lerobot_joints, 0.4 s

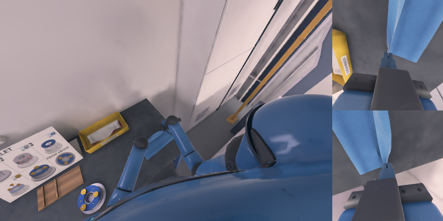R joints -2 -1 94 5 -75 -107, 497 -185 57, 30 9 -95, 90 29 32, 2. L joints -36 -1 93 -15 -82 -37, 433 28 58, 30 9 -95, -91 -27 -32, 3. Torso joints 840. Base. Camera 97 -28 906, 54 -22 -81, -38 -92 0
{"right_j1.pos": -1.5, "right_j2.pos": -1.0, "right_j3.pos": 93.8, "right_j4.pos": 5.1, "right_j5.pos": -74.9, "right_j6.pos": -107.0, "right_grip.pos": 3, "left_j1.pos": -36.0, "left_j2.pos": -0.5, "left_j3.pos": 93.5, "left_j4.pos": -14.8, "left_j5.pos": -81.9, "left_j6.pos": -36.5, "left_grip.pos": 3, "t1.pos": 839.6, "forward.pos": 0.0, "left.pos": 0.0, "turn_left.pos": 0.0}

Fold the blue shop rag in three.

{"right_j1.pos": 1.7, "right_j2.pos": -8.9, "right_j3.pos": 99.3, "right_j4.pos": 9.4, "right_j5.pos": -65.9, "right_j6.pos": -111.5, "right_grip.pos": 0, "left_j1.pos": -43.9, "left_j2.pos": -5.3, "left_j3.pos": 96.0, "left_j4.pos": -23.2, "left_j5.pos": -78.0, "left_j6.pos": -26.9, "left_grip.pos": 0, "t1.pos": 839.6, "forward.pos": 0.0, "left.pos": 0.1, "turn_left.pos": 0.0}
